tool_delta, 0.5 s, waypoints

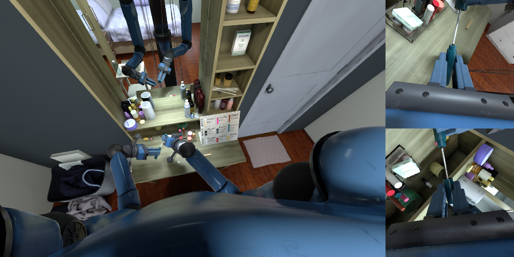R -163 684 363, -62 54 57, -73 -66 -18, 16. L -218 747 302, 76 60 24, 54 -38 -75, 16. Base. Camera 893, 0 85 53, 100 0 0

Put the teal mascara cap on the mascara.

R524500506500500500484 L500500500500500500484 B500500500
